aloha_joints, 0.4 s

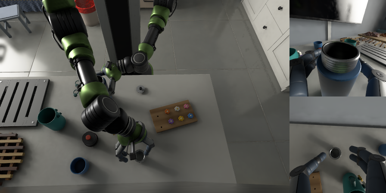R joints -23 37 59 36 -68 90, 709 102 893, 39 6 -92, 16 -99 0, 58, tips 0 -38 145, 12 37 146, -12 37 146. L joints -22 -16 97 87 -58 0, 448 -75 878, 75 -64 -17, -65 -76 0, 80, tips 0 49 146, 12 -47 147, -12 -48 147. Torso joints 636. Base. Camera 789 123 1501, -45 2 -89, 2 100 2
[-0.387, -0.283, 1.698, 1.511, -1.011, 0.009, 0.63, 0.000, 0.049, 0.146, 0.012, -0.047, 0.147, -0.012, -0.048, 0.147, -0.409, 0.648, 1.025, 0.633, -1.187, 1.574, 0.46, 0.000, -0.038, 0.145, 0.012, 0.037, 0.146, -0.012, 0.037, 0.146, 0.636, 0.000, 0.000, 0.000]

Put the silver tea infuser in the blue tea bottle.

[-0.387, -0.280, 1.687, 1.516, -1.011, 0.000, 0.64, 0.000, 0.049, 0.146, 0.012, -0.048, 0.147, -0.012, -0.048, 0.147, -0.409, 0.649, 1.018, 0.635, -1.182, 1.569, 0.46, 0.000, -0.038, 0.145, 0.012, 0.036, 0.147, -0.012, 0.036, 0.147, 0.658, 0.000, 0.000, 0.000]
